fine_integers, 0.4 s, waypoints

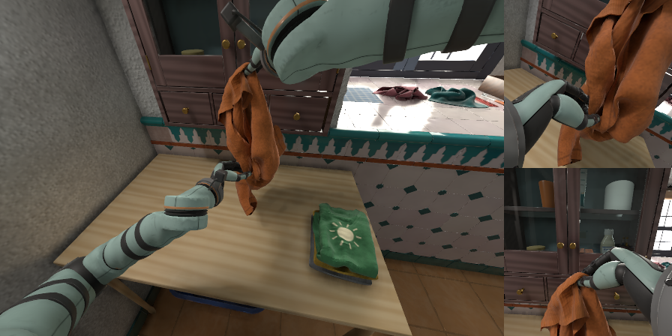R 567 97 1302, 47 65 -61, 88 -31 34, 0, tips 14 34 106, 18 44 106, 4 39 106. L 506 104 1069, 59 -73 -34, -78 -63 0, 9, tips 13 -27 104, 18 -52 105, 4 -46 105. Base. Head 10 33. Camera 142 17 1389, 76 14 -64, 17 -98 -2
56715,9651,130183,-20189,-16903,-12654,0,1366,3420,10555,1830,4403,10606,360,3925,10553,50578,10397,106933,20113,-9573,14150,948,1276,-2692,10425,1750,-5211,10490,380,-4588,10535,0,0,0,1737,5764

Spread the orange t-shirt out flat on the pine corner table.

56702,9643,130212,-20192,-16899,-12654,0,1726,6946,8591,1522,2115,9407,449,2775,9844,50755,10386,106932,20168,-9509,14185,3,1287,-3316,10428,1750,-4607,10496,380,-3801,10499,5,72,3,1739,5768
